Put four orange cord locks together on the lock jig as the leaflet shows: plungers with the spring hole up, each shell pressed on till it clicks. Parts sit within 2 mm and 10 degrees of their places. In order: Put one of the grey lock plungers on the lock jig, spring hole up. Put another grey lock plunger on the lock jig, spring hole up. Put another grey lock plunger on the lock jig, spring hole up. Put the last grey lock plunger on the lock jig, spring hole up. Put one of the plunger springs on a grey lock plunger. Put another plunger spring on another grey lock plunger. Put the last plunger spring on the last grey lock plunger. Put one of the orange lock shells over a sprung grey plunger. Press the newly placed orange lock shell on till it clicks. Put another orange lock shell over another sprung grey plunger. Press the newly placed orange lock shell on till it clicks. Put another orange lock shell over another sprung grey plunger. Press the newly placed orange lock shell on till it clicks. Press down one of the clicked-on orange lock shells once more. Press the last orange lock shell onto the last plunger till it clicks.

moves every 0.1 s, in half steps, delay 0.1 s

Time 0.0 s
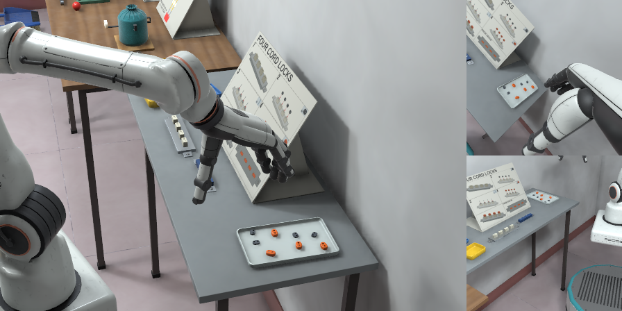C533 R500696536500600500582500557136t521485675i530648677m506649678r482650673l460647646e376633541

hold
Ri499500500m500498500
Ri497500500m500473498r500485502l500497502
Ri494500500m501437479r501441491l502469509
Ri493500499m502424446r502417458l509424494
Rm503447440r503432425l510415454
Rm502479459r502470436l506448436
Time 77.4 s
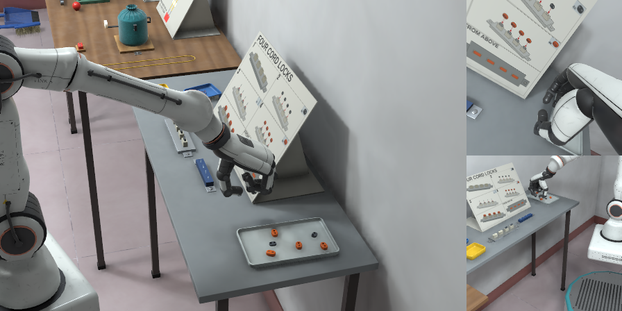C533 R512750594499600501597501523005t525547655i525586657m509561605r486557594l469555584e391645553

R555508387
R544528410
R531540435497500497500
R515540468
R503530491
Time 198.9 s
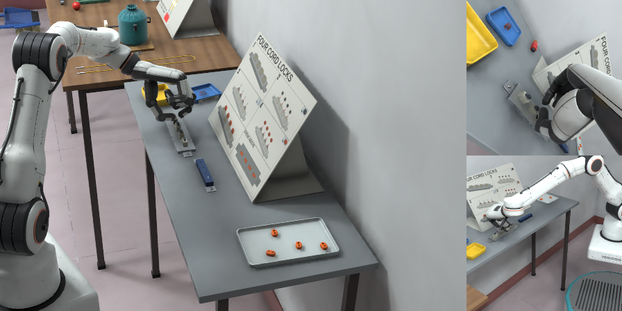C533 R464754695531587461593483534000t525553654i526582656m509562605r486558593l469556584e396666608

R507480477
R516486453l501500500
R525492430504500501500
R530496414509500503500
R532498407512502504500
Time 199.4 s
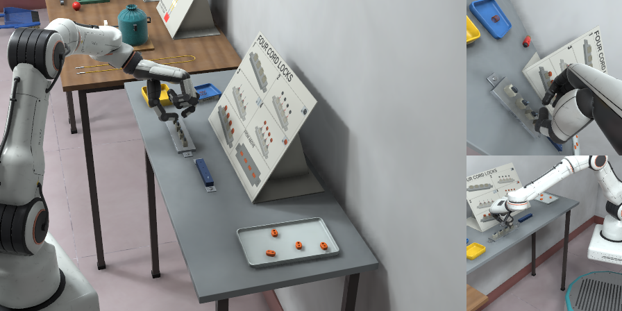C533 R468751684530588463592482534000t525553654i526582656m509562605r486557594l470555585e397657596

R533496403512502504500
R532496405514502504500
R533496404514504504500
R533498404514504504500
R533498404513502502500
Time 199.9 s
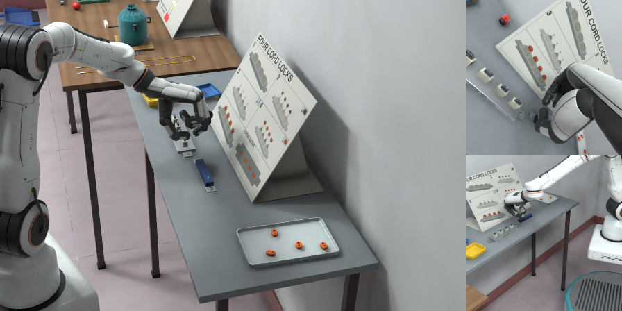C533 R477751659526593474594482530000t525553654i526582656m509562605r486557594l470555585e395648573

R533498403513502502500
R533498404511502503500
R528506415509502501500
R522520434504502501500
R514528460502502499500
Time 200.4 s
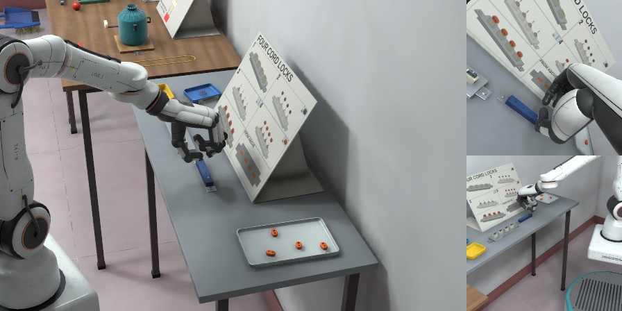C533 R485752635523596485594481527000t525553654i526582656m509562605r486557594l470555585e389645556

R507526483
R501516497
R498508501
hold
hold
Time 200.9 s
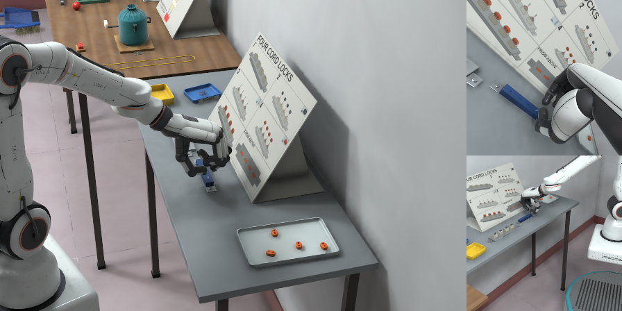C533 R486757632524596485595481526000t525553654i526582656m509562605r486557594l470555585e390645557

hold
R500504500
R501510502
R499514503
R499514503
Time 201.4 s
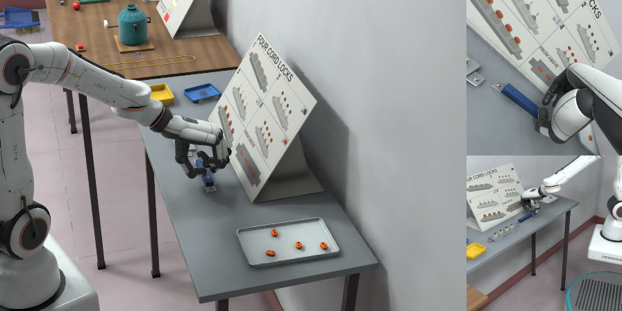C533 R486759633524596485595481526000t525553654i526582656m509562605r486557594l470555585e391646559

R500512500
R501506497
hold
R499498498
hold
hold
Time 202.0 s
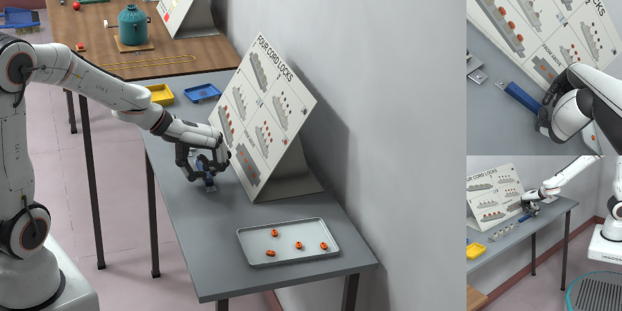C533 R486761633524596485595481526000t525553654i526582656m509562605r486557594l470555585e392646560

Rt500504500i500496500
hold
Rt500504500i500495500
Rt500504500i501495500
Rt500499500i500499500
Rt500502499i500497498m500500499r500500499l500500499
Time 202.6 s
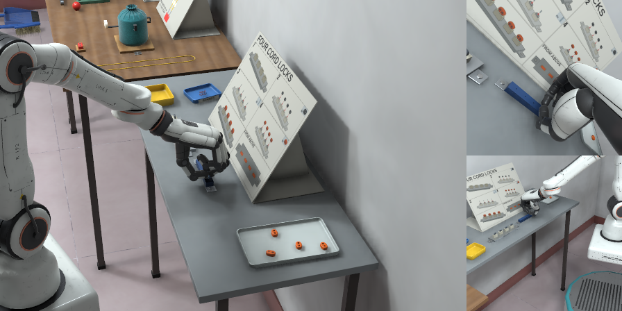C533 R486761633524596485595481526000t525557655i527577657m509562605r486557594l470555585e392646560

Rt501507497i501493496m500500496r500500496l500500497
Rt501512494i502489494m500500495r500500496l501500496
Rm500500495r500500496l501501496
Rm500500495r500500496l501501496
Rm500500496r500500496l501501496
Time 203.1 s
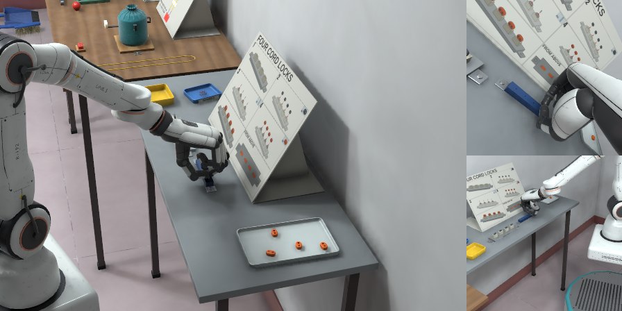C533 R486761633524596485595481526000t524558654i526575656m509562598r486557588l470556579e392646560

Ri502489494m500500496r500501496
Rm500500496r500501496l500501497
hold
R499496498m500500496r499501496l500501497
R499492498
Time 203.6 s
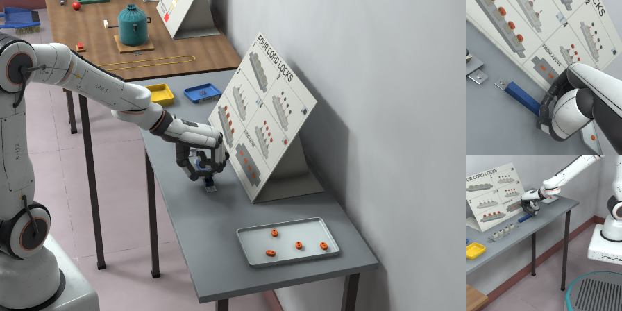C533 R486761633524596485595481526000t524558654i526575656m509562592r486558582l470558575e392646560

R500488500m500501497r499502498l500501498
R500488500
R499488498m500502499r500502499l500501499
R499490498
hold
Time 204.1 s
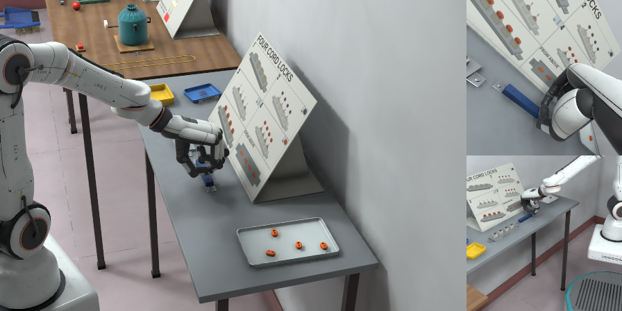C533 R486758633524596485595481526000t524558654i526575656m509564589r486560580l469559572e390645558

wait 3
R498496501
R497494505
R494492515
R492490522
R489484531
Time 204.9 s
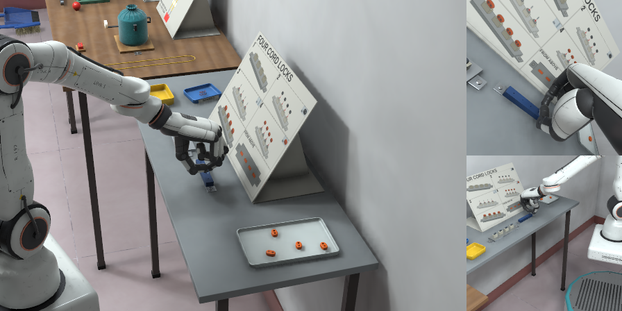C533 R485757635524596485595481526000t524558654i526575656m509564589r486560580l469559572e391646559

R485480539500502500500
R485478543500508500500
R484480547500512500500
R482486553500516500500
R482492553500516500500
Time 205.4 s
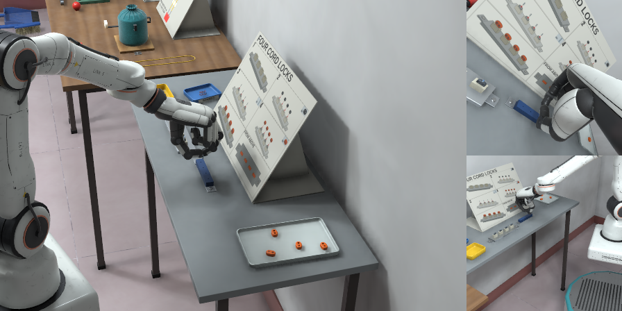C533 R481752647523596483596480519000t524558654i526575656m509564589r486560580l469559572e394647567

R482496553501518502500
R483498550501518502500
R483498550498518501500
R483500550498520501500
R483500550500520500500
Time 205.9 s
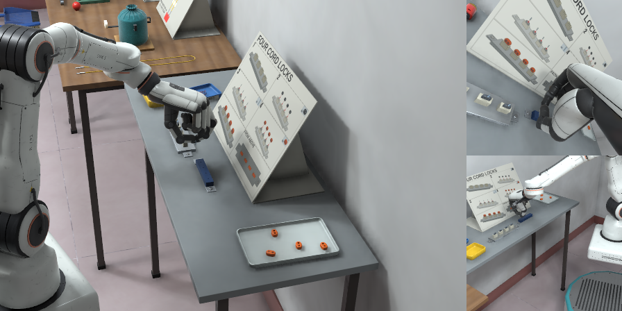C533 R476751661519596479598481502000t524558654i526575656m509564589r486560580l469559572e398652583

R483500550500520500500
R482498553500520500500
R483498550500520500500
R483498550500520500500
R483500550500520500500
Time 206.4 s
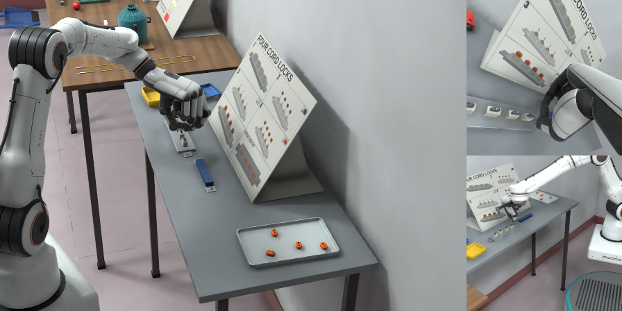C533 R471751675515596476597480483000t524558654i526575656m509564589r486560580l469559572e400661600

R483500550501518502500
R482498553501516502500
R483498550500516500500
R483500550500514500500
R482500553502510499500
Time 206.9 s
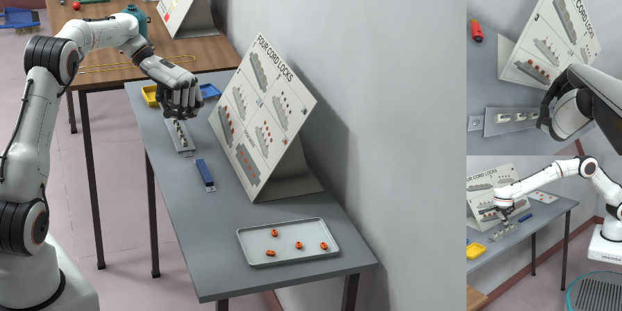C533 R466751690510596473592481466000t524558654i526575656m509564589r486560580l469559572e402675616

R481500551502506499500
R484498546
R484500541
R487504532500500500500
R492510522
